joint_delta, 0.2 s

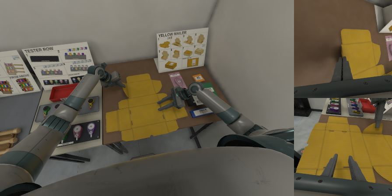R joints 6 40 -24 109 76 -68 -57, 469 -177 59, 11 70 -71, 99 -15 0, 40. L joints 39 17 -43 76 54 -72 36, 694 46 49, 19 -46 -87, 0 -88 47, 2. Torso joints 902. Base. Head -12 58. Camera 123 -16 762, 52 -11 -85, -21 -98 0

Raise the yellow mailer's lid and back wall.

R444537498521546502413500 L501500499499500499499498 B500500500
